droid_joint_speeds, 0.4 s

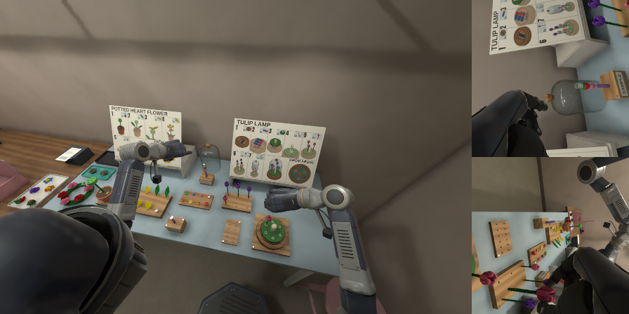R joints 22 21 -37 99 60 -88 -107, 445 -3 1022, 51 36 -78, -55 83 2, 10, tips 15 29 124, 16 63 125, 7 45 63, -10 42 56, -22 42 51. L joints 78 37 -52 95 51 -67 -77, 521 449 1055, 46 44 -77, -69 72 0, 72, tips 15 12 123, 16 -105 124, 6 -44 75, -10 -40 66, -22 -39 60. Torso joints 708. Base. Camera 110 27 1572, 67 22 -71, 32 -95 0

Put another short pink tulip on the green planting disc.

[0.42, -0.37, 0.13, -0.13, -0.06, -0.21, -0.70, 1.00, 0.000, 0.000, 0.000, 0.000, 0.000, 0.000, 0.000, 0.000, 0.000, 0.000, 0.000, 0.000, 0.000, 0.000, 0.000, 0.00, 0.00, 0.00, 0.00, 0.00, 0.00, 0.00, 0.25, 0.000, 0.000, 0.000, 0.000, 0.000, 0.000, 0.000, 0.000, 0.000, 0.000, 0.000, 0.000, 0.000, 0.000, 0.000, 0.000, 0.000, 0.000, 0.000]
